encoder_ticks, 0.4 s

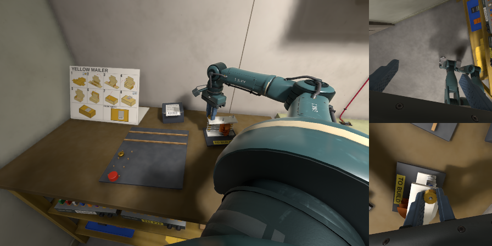R joints 28 87 -27 86 -92 90 -75, 377 -573 113, 1 0 -100, 95 -30 1, 22. L joints -14 126 26 89 125 -98 14, 402 421 359, 0 0 -100, 0 -100 0, 110. Torso joints 378. Base. Head -48 37. Camera 87 -64 500, 53 -59 -60, -74 -67 0
2363,3042,1736,3024,999,3068,1191,22,1892,3480,2344,3056,3468,928,2206,110,378,0,0,2048,1501,2468

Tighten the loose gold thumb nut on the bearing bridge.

2354,3031,1728,3010,991,3050,1222,13,1887,3485,2346,3055,3471,930,2208,110,377,0,0,2048,1502,2468
